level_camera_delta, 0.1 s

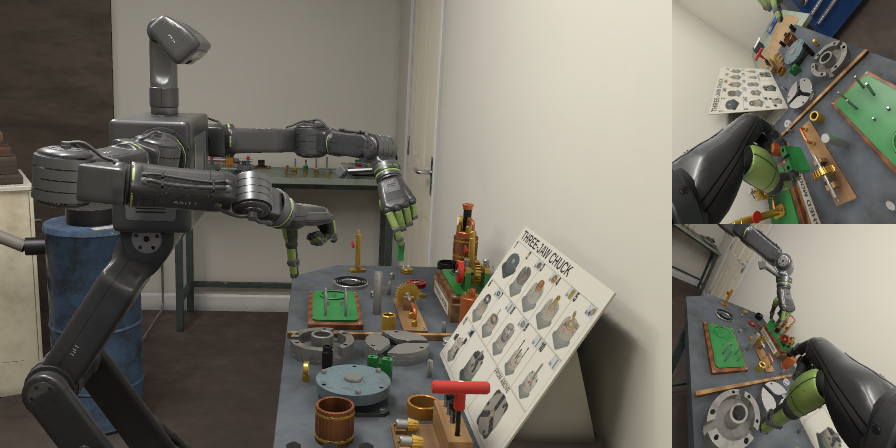R -32 341 1328, 26 91 32, 59 -41 69, 72, tips 15 -12 123, 15 105 124, 6 44 75, -10 40 66, -21 39 60. L 152 372 1607, 27 96 1, -5 0 100, 25, tips 15 -19 124, 15 -73 126, 6 -45 63, -10 -43 56, -22 -42 51. Base. Camera 546, 1 21 98, 100 -3 0

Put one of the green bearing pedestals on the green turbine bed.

R500500500500500500499t500500500i501500501m501500501r500500501l500500500 L453497468499501501485t501489498i501511498m500500500r500501500l501500500 B500500500
